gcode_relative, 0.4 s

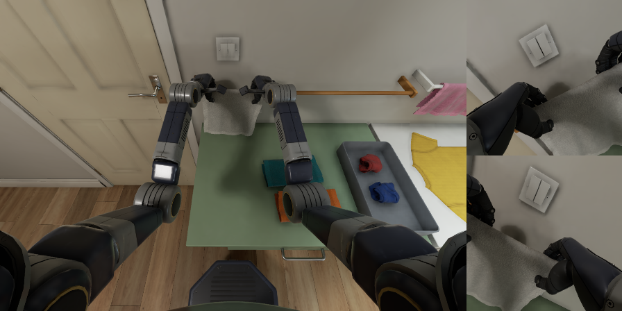R 747 -83 1059, 37 20 -91, 93 0 38, 31, tips 15 24 124, 21 70 125, 4 70 125, -12 71 121, -27 73 109. L 748 82 1067, 39 -21 -90, -92 -1 -40, 31, tips 14 -24 125, 22 -70 126, 5 -70 125, -12 -70 121, -27 -73 109. Base. Head 0 55. Camera 111 0 1558, 57 0 -82, 0 -100 0

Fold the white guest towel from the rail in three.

T1 G91 G1 X4.4 Y0.1 Z3.4 A0.0 B0.0 C0.0 S27.0
T1 M100 (thumb) 0.4 2.2 0.0
T1 M100 (index) 0.1 3.3 1.2
T1 M100 (middle) 0.1 -1.4 0.4
T1 M100 (ring) 0.0 -2.9 0.0
T1 M100 (little) 0.0 -3.4 0.0
T2 G91 G1 X1.5 Y0.2 Z1.2 A0.0 B0.0 C0.0 S14.4
T2 M100 (thumb) 0.2 -2.1 -0.5
T2 M100 (index) -0.5 -3.4 0.1
T2 M100 (middle) -0.3 0.9 0.5
T2 M100 (ring) 0.3 4.0 0.0
T2 M100 (little) 0.1 4.1 0.0
